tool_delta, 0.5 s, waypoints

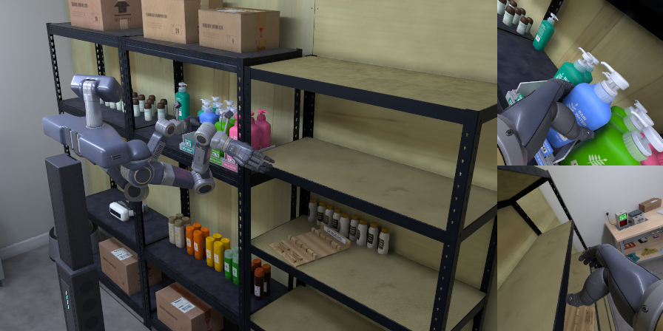R 60 654 1727, 80 48 35, 40 0 -92, 77, tips 15 0 124, 21 93 125, 4 92 126, -13 93 122, -27 93 108. L -187 674 2233, 95 22 23, 24 0 -97, 80, tips 14 1 124, 20 -94 125, 3 -95 125, -14 -96 121, -28 -94 108. Base. Camera 1139, 0 37 93, 100 0 0

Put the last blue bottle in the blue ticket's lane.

R500500499500500500501t500500500i500501500m500501500r500501500l500501500 L481500506500500500485t505454494i500524500m501511499r501508501l500500500 B500500500
